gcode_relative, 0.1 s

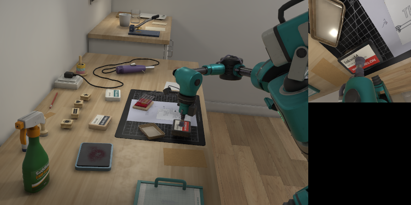R 394 -233 36, 8 4 -100, -41 -91 -7, 0. Camera 460 959 637, 3 -92 -40, -100 -7 7

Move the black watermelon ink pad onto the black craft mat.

G91 G1 X0.2 Y-0.3 Z-4.2
